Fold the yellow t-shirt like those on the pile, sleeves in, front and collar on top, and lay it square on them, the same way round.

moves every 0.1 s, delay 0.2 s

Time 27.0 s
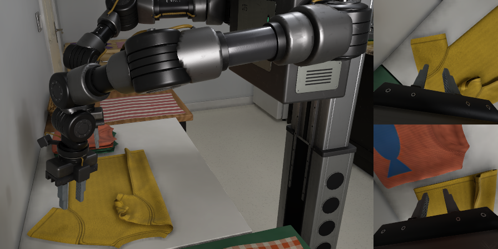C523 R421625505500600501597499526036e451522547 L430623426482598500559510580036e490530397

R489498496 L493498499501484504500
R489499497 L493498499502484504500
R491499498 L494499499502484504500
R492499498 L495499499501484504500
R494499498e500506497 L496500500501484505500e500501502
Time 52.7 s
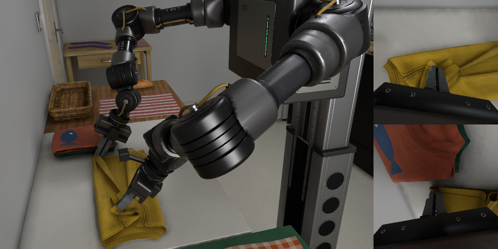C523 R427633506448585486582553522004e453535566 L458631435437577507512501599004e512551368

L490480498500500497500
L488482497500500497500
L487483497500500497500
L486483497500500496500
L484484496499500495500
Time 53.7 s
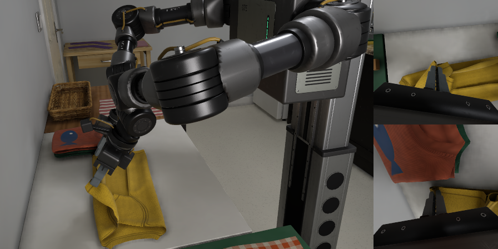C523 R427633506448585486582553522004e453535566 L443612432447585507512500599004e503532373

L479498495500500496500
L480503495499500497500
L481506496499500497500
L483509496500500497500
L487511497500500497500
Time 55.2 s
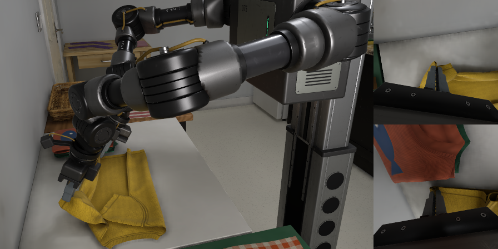C523 R427633506448585486582553522004e453535566 L428621428457590506512500599004e498535382

L518504504501500505500
L519503505501500505500
L519503505501500505500
L519504504501500504500e508505491
L518504504500500504500
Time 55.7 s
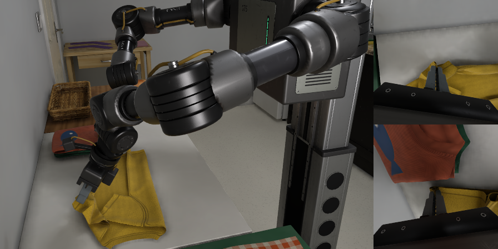C523 R427633506448585486582553522004e453535566 L437623430449586506512500599004e502539376

L516504504500500504500
L514505504501500503500
L513505503501500503500
L513506503500500503500
L513506503500500503500
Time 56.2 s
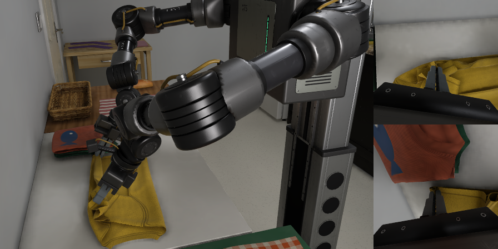C523 R427633506448585486582553522004e453535566 L446625432443582507512500599004e506543372

L512506503500500503500
L512507502500500503500
L511507503501500503500e506507495
L510506502501500503500
L510506502500500503500
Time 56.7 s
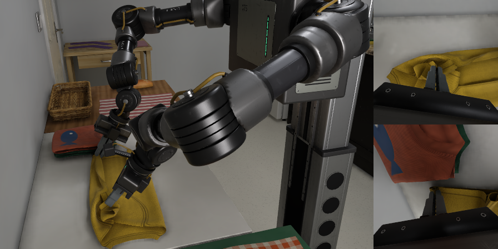C523 R427633506448585486582553522004e453535566 L452629434439579507512500599004e510548369

L506504501
L502501501
hold
hold
hold
R501500500 L503498501
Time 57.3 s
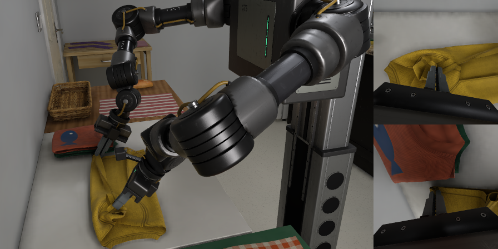C523 R427633506448585486582553522004e453535566 L456631434436576508512500599004e512551368

R502500500 L507497502500498500500
L508497502500497501500
R501500500 L508498502500498501500
R501500500 L507499501500498501500
R502500500 L507500501
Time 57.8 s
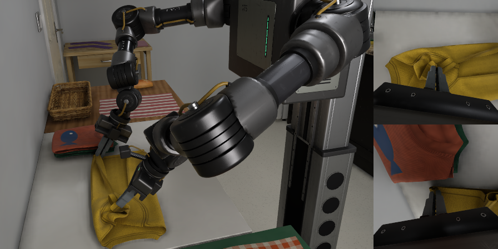C523 R428633506448585486582553522004e453535566 L458630435435576506509500600004e512551368

L507501501500498501500
R501500501 L507501501
R501500501 L506502501500498501500
L506503502e499502502
hold
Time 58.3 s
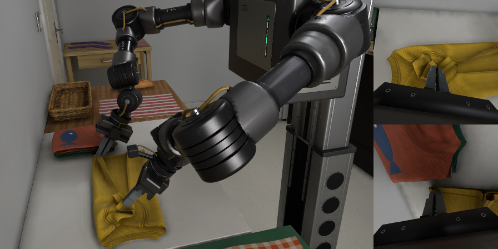C523 R428634506448585486582553522004e453535566 L462630436434575504506500600004e513553368

hold
L501501500
hold
hold
R501500500500500499510 L500499500500500500509
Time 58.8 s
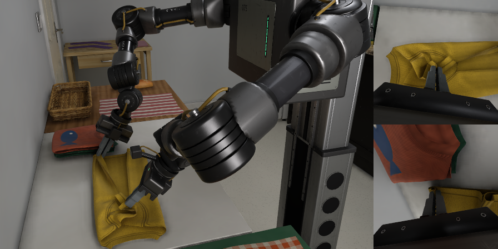C523 R429634506448585486582553522004e453535566 L463631436433575504505500600004e512554369

R502500501501500494507
R504500502503500489515 L500499500500500499518
R505501502504500485500 L501499500500501499500
R507501501505500482512 L501498500500501499506
R507500502505500481500 L502496500500502497500
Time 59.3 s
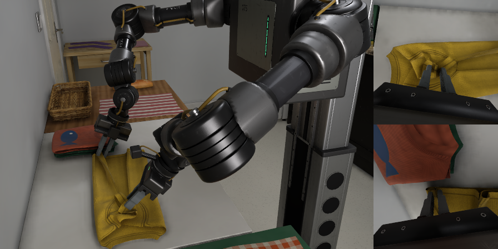C523 R430634507458590489587544524011e453534566 L463631436434575504506500600022e512554369

R508500502505500482500e498492487 L503494501500503495506
R509500502504500484500e498494485 L504493501499504494500
R510500503504500486500 L503491501499504493500
R511500503503500488500 L499489499499505490500
R513499503503500490500 L495486498498506486500
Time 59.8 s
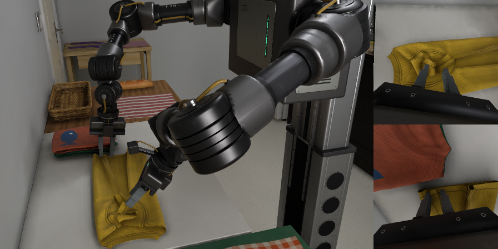C523 R434634508488599496596512526023e452530560 L465628436440580507511500599034e511550369

R514500504 L492486497497506483500
R513499504501500498500 L490488497496506483500
R513496504 L488490497496506486500
R511492504 L488492498497506488500
R508486503 L487494496497506489500
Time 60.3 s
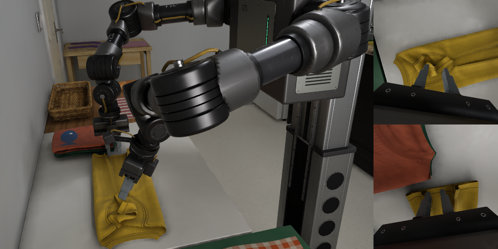C523 R441634510500600500597500526023e452530559 L461622435463593508522500598034e504537373

R504480500 L486495495497506489500
R498478499 L484497496497505490500
R494479499 L483498496497505490500
R496488499 L489498498498503494500
L496499499
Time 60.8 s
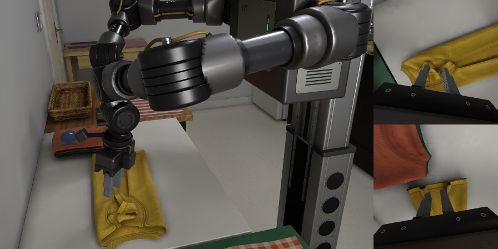C523 R443625510500600500597500526023e452525562 L454619433483598506532500595034e498531381

L501500499500500500500
hold
R500500500 L500501500500500500496
L498510501499499498500
L497518501498497495493
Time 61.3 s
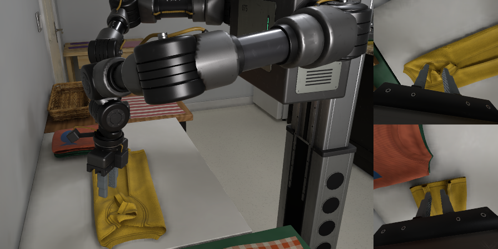C523 R442623510500600500597500526023e451523562 L452619432487599505534500594034e496530384

L497520501498496494500
L497518500498496494496
L499516500498496494500
L500513500498496495500
L502510500
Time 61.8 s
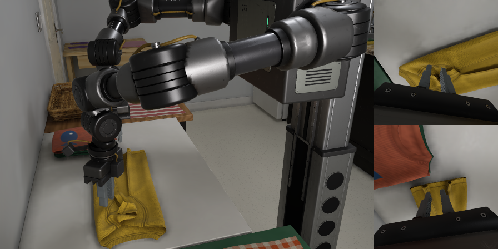C523 R442623510500600500597500526023e452523562 L451628433496600501528500596022e493534392

L503508501
L504506501
L506505502
L508503502
L509501502
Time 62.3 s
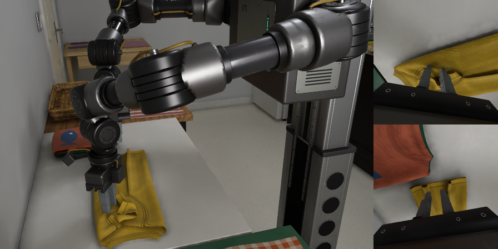C523 R442623510500600500597500526023e452523562 L452632433500600500526500597022e492538396

L512500503
L514501503e502498494
L514501503
L514500503
L513500503
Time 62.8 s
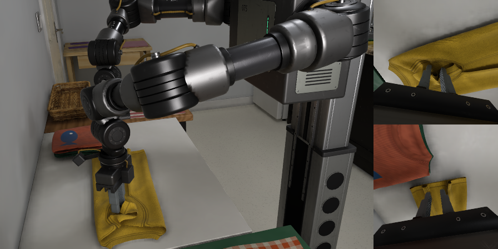C523 R442623510500600500597500526023e452523562 L458633435499600500526500597022e493539393

L511501503
L510501503
L511501502
L511500502
L510500502
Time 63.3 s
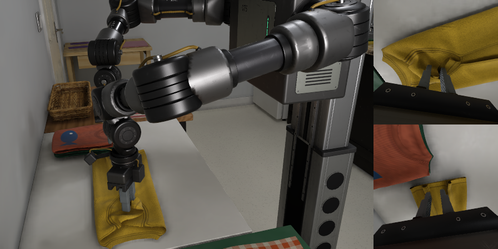C523 R442623510500600500597500526023e452523562 L464634436499600500526500597022e494539390

L509500502
L509501501
hold
L502500500
hold
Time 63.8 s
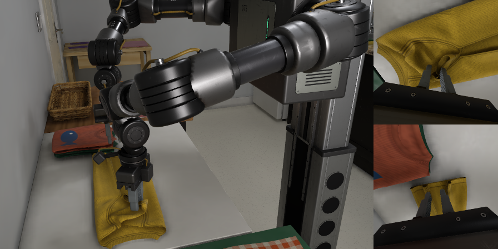C523 R442623510500600500597500526023e452523562 L469634437499600500526500597022e495540389

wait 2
L504500501500500499496
L508500502500500499492
L510500502
L510500501
L510500502
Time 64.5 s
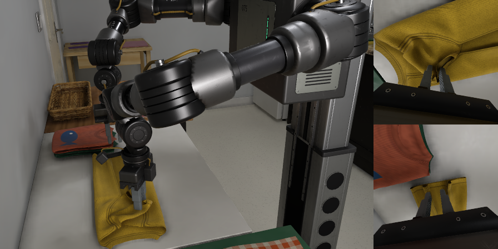C523 R442623510500600500597500526023e452523562 L471634438500600500526500597014e496541388

L509500502
L509500502e500497499
L509500501e499495500
L509500502e499493499
L509500502e499493499
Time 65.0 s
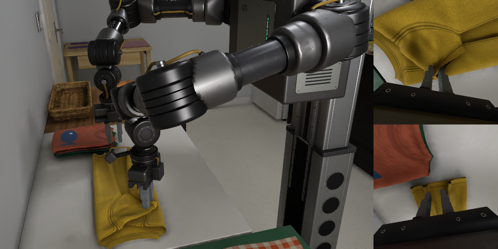C523 R442623510500600500597500526023e452523562 L476634438500600500526500597014e496541387

L509498502
L510497503
L509496503
L507494503
L505492503500502500500
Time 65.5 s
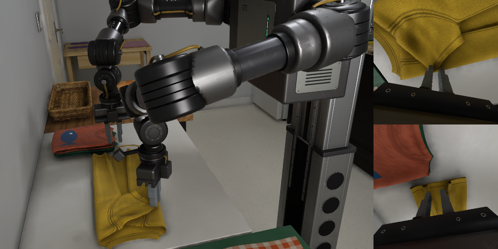C523 R442623510500600500597500526023e452523562 L481633440500600500526500597014e496538387

L503490504500503500504
L501488506500503500500
L500486509500503500500
L499484511500503499500e493482510
L498483511500503499500e492475512
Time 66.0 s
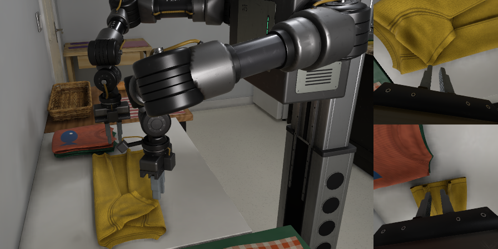C523 R442623510500600500597500526023e451523562 L483628442500600500529500596018e495536388

L499489507e495482508
L500496502e499493501
Le500499500
L500500499
hold
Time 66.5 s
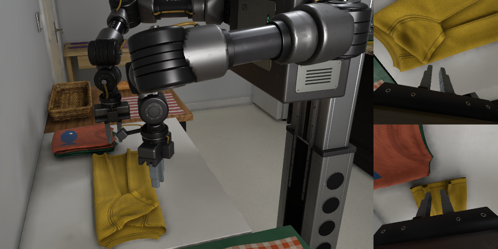C523 R442623510500600500597500526023e452523562 L482623446501600500532500595018e492528392

R500500498 B500500498
R500500497 L499500502 B500500495
R500500496500499500500 L498500504500501500500 B500500491
R499500495 L498500505500502500500 B500500488
R499500493500498500500 L498500506 B500500485
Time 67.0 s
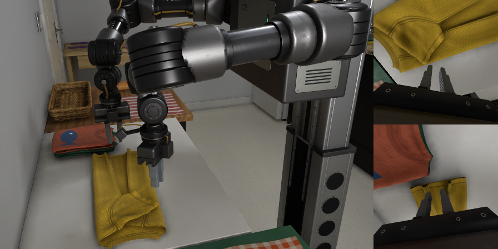C523 R442623510500600500597500525023e452523562 L482623447501600500533500594018e492528392

R499500490500498500500 L498500505500501500500 B500500483
R499499487500497500500 L498499505500501500500 B500500480
R499499485500497500500 L498499504500501501500 B500500479
R499500482500496500500 L499500503500501501500 B500500478
R498500481500496500500 L500500502500501500500 B500500478
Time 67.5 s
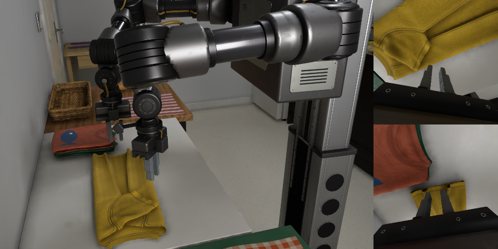C523 R442623514500600500597500523023e455523565 L478623456501600500542500591018e485528400

R497500480499496501500e498497481 L500500501 B500500477
R497500480499496501500 B500500478
R498499480500496500500 B500500480
R499500480500496500500 L501500499 B500500482
R498500481500496500500 L501500497 B500500484
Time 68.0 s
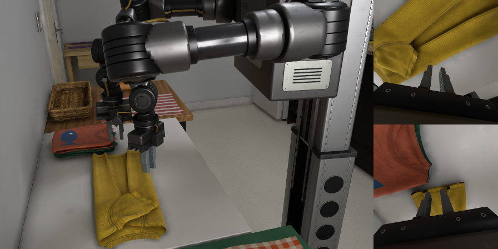C523 R442623515500600499597500523023e460523565 L475623465500600500550500587018e477528409

R498500483500496500500 L501500496500499500500 B500500487
R498499485500497500500 L501500496 B500500490
R499499487500498500500 L501500495500498500500 B500500493
R499500490500498500500 L501500494
R499500492500498500500 L501500494500498500500
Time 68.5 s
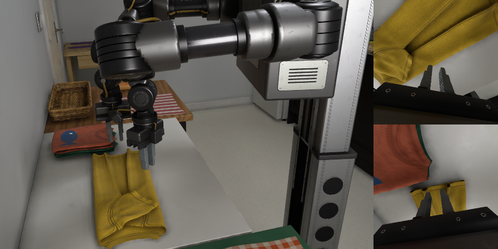C523 R442623513500600500597500524023e463523562 L474623469500600500553500585018e473528414

R499500493 L502500495
R500500495500499500500 L501499496
hold
L500500500
hold
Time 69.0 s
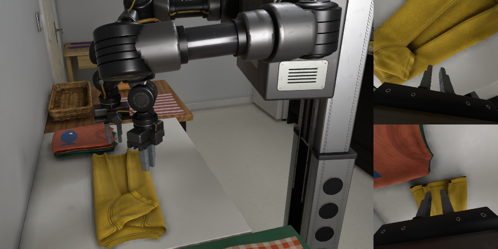C523 R442623509500600500596500526023e464524559 L474623466500600500551500586018e473528412

hold
hold
R496500498500492500503 L498500509501497502503
R491500497500484500504 L496500518501495503506
R489500496500480500500 L495500522501494504500
R489500496500480500504 L495500521501494505503
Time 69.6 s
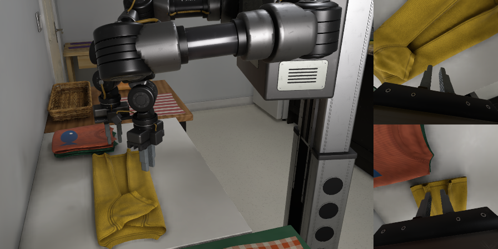C523 R441623509501600500595500531023e464524558 L474623468499600500550500587018e473528413

R490500496500481501500 L495501521502494504500
R490500496500481501500 L495501520502494504503
R491501496500480500500 L495501519501494504500
R492501497500480500505 L495501520501494505503
R492501497500481500500 L495501520502494505500
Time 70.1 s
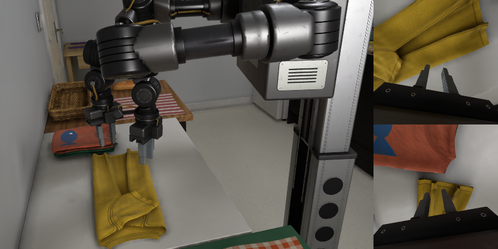C523 R436623507500600500578500562029e464522552 L471623479492600503540501592030e472530422

R493500497500481500500 L495501519502494505503
R495500497500480500500 L496501518501494504500
R495501497500481501500e501502495 L495501517501494504500e501508515
R496502498500483501500 L496502517501495503500e503517513
R496502498500484500503 L495502516501496503500e504520512
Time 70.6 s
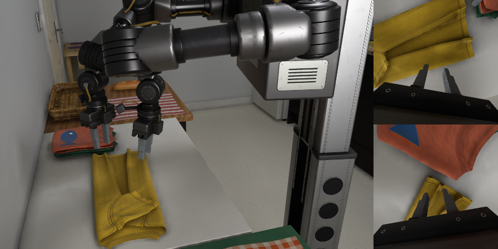C523 R432624505501600500550500586034e465521547 L468624489484599503529502596036e472532432

R496502498500484500500 L495503516501497503500e504518512
R496503497500484500500e501506496 L495503516501497503500e504514513
R497504497500485500500e501508497 L495504516501497503500e504511514
R497505498500485500500e501508497 L494504516501496502500e504509514
R498505498500484500500e502507497 L494505515501496502500
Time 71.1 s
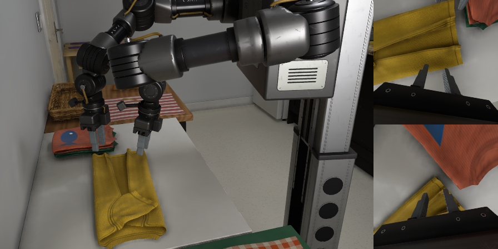C523 R429625504500600500521500598037e465523544 L466625498478598504522501598036e474541439

R498506498500485500500e502506496 L494506514501497503500
R498506498500485500500e501508496 L494506514501497503500
R498506498500484500500e501509496 L494505513501497502500
R499507498500484500500 L494506513501497502500
R500507499500486500500 L494506512501497503500
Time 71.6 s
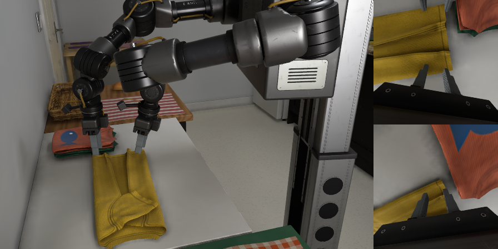C523 R428628503500600500493500600037e465527542 L462628506474596504516500599036e476544446

R500504499500491500500 L496504508
hold
hold
hold
R500503501 L500502500500503500500
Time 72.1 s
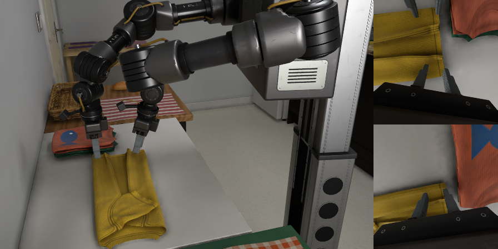C523 R428630502501600500473500596037e466529540 L460630511471596504512500599036e477546451

R500506501 L500505501500505500500
R500508501500501501500 L500506501500507500500
R500507501 L500506501500507500500
R500507502 L500506501500507500500
R500507502499500500497 L500506501500507500500
